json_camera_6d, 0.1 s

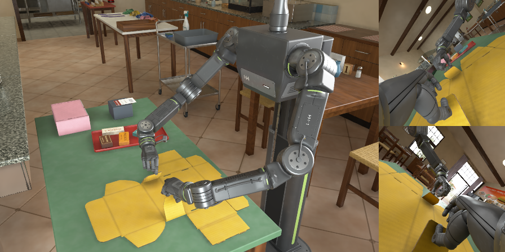R -130 189 1236, 12 99 1, 21 -2 -98, 11, tips 15 24 89, 14 59 92, 5 37 62, -8 34 55, -18 33 50. L -64 244 1131, -31 63 71, 61 70 -36, 10, tips 15 -25 89, 14 -59 91, 5 -37 62, -8 -34 56, -18 -33 50. Base. Camera 796, 0 -89 -46
{"right": {"position": [-0.130, 0.189, 1.236], "rotation": [0.970, -0.114, 0.214, 0.213, -0.019, -0.977], "gripper": 0.011, "thumb": [0.015, 0.024, 0.089], "index": [0.014, 0.059, 0.092], "middle": [0.005, 0.037, 0.062], "ring": [-0.008, 0.034, 0.055], "little": [-0.018, 0.033, 0.050]}, "left": {"position": [-0.064, 0.244, 1.131], "rotation": [0.727, -0.322, 0.607, 0.612, 0.704, -0.360], "gripper": 0.010, "thumb": [0.015, -0.025, 0.089], "index": [0.014, -0.059, 0.091], "middle": [0.005, -0.037, 0.062], "ring": [-0.008, -0.034, 0.056], "little": [-0.018, -0.033, 0.050]}, "base": [0.000, 0.000, 0.000]}

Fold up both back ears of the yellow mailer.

{"right": {"position": [-0.119, 0.216, 1.229], "rotation": [0.972, -0.109, 0.207, 0.196, -0.098, -0.976], "gripper": 0.014, "thumb": [0.015, 0.021, 0.090], "index": [0.014, 0.059, 0.092], "middle": [0.005, 0.037, 0.063], "ring": [-0.008, 0.034, 0.055], "little": [-0.017, 0.033, 0.050]}, "left": {"position": [-0.072, 0.254, 1.157], "rotation": [0.721, -0.328, 0.610, 0.594, 0.746, -0.301], "gripper": 0.014, "thumb": [0.014, -0.021, 0.091], "index": [0.014, -0.059, 0.091], "middle": [0.005, -0.037, 0.063], "ring": [-0.008, -0.034, 0.056], "little": [-0.018, -0.033, 0.049]}, "base": [0.000, 0.000, 0.000]}
